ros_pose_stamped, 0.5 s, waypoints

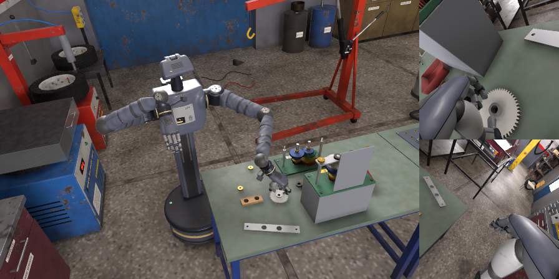R 493 -128 411, 0 0 -100, 100 0 0, 96, tips 15 -12 123, 21 106 124, 4 106 125, -13 107 122, -28 104 102. L 665 336 29, 0 0 -100, -67 -74 0, 21, tips 17 -22 106, 17 -72 108, 6 -44 74, -10 -40 66, -21 -39 59. Base. Camera 1597 -272 1230, -77 21 -60, 33 94 -9
right_pose: {position: {x: 0.4932, y: -0.1280, z: 0.4107}, orientation: {x: -0.707, y: -0.707, z: 0.000, w: 0.001}}
right_gripper: {position: 0.0960}
right_thumb: {thumb_x: 0.0149, thumb_y: -0.0121, thumb_z: 0.1231}
right_index: {index_x: 0.0211, index_y: 0.1056, index_z: 0.1242}
right_middle: {middle_x: 0.0039, middle_y: 0.1063, middle_z: 0.1253}
right_ring: {ring_x: -0.0125, ring_y: 0.1067, ring_z: 0.1216}
right_little: {little_x: -0.0282, little_y: 0.1044, little_z: 0.1022}
left_pose: {position: {x: 0.6649, y: 0.3364, z: 0.0293}, orientation: {x: 0.933, y: -0.359, z: 0.001, w: 0.001}}
left_gripper: {position: 0.0213}
left_thumb: {thumb_x: 0.0169, thumb_y: -0.0217, thumb_z: 0.1065}
left_index: {index_x: 0.0166, index_y: -0.0722, index_z: 0.1078}
left_middle: {middle_x: 0.0065, middle_y: -0.0437, middle_z: 0.0738}
left_ring: {ring_x: -0.0097, ring_y: -0.0405, ring_z: 0.0661}
left_little: {little_x: -0.0214, little_y: -0.0394, little_z: 0.0594}
base: {forward: 0.0000, left: 0.0000, turn_left: 0.000}

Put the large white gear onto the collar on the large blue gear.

right_pose: {position: {x: 0.4925, y: -0.1274, z: 0.4110}, orientation: {x: -0.707, y: -0.707, z: 0.000, w: 0.001}}
left_pose: {position: {x: 0.6653, y: 0.3354, z: 0.0048}, orientation: {x: 0.933, y: -0.359, z: 0.001, w: 0.001}}
left_gripper: {position: 0.0214}
left_thumb: {thumb_x: 0.0170, thumb_y: -0.0214, thumb_z: 0.1059}
left_index: {index_x: 0.0164, index_y: -0.0723, index_z: 0.1078}
left_middle: {middle_x: 0.0065, middle_y: -0.0439, middle_z: 0.0737}
left_ring: {ring_x: -0.0097, ring_y: -0.0406, ring_z: 0.0661}
left_little: {little_x: -0.0212, little_y: -0.0395, little_z: 0.0594}
